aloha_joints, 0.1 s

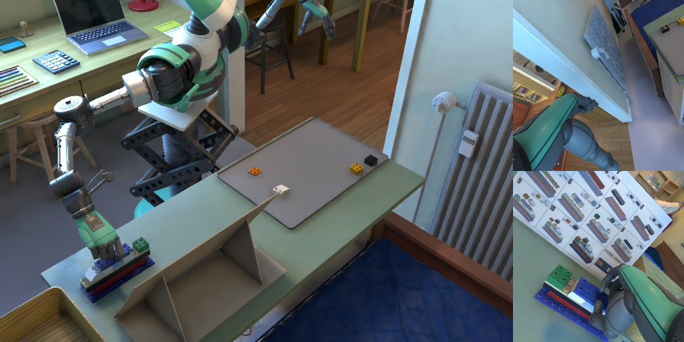R joints 116 134 -95 84 103 -56 -34, 201 -750 74, 9 -4 -99, 92 -37 10, 7, tips 16 33 104, 18 64 107, 6 45 63, -10 43 56, -22 42 51. L joints 6 54 55 129 74 -110 9, 360 440 208, 0 -1 -100, -100 0 0, 96, tips 15 12 123, 21 -106 124, 4 -106 125, -13 -107 122, -28 -104 102. Torso joints 174. Base. Camera 876 -1443 1115, -29 71 -64, 92 38 1
[0.101, 0.951, 0.965, 2.260, 1.286, -1.918, 0.160, 1.00, 0.015, 0.012, 0.123, 0.021, -0.106, 0.124, 0.004, -0.106, 0.125, -0.013, -0.107, 0.122, -0.028, -0.104, 0.102, 2.021, 2.340, -1.662, 1.464, 1.793, -0.985, -0.596, 0.07, 0.016, 0.033, 0.104, 0.018, 0.064, 0.107, 0.006, 0.045, 0.063, -0.010, 0.043, 0.056, -0.022, 0.042, 0.051, 0.174, 0.000, 0.000, 0.000]

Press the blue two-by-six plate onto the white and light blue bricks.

[0.105, 0.956, 0.965, 2.262, 1.290, -1.920, 0.165, 1.00, 0.015, 0.012, 0.123, 0.021, -0.106, 0.124, 0.004, -0.106, 0.125, -0.013, -0.107, 0.122, -0.028, -0.104, 0.102, 2.030, 2.343, -1.675, 1.462, 1.794, -0.971, -0.604, 0.00, 0.017, 0.034, 0.105, 0.019, 0.057, 0.106, 0.006, 0.044, 0.063, -0.011, 0.043, 0.056, -0.021, 0.041, 0.051, 0.174, 0.000, 0.000, 0.000]
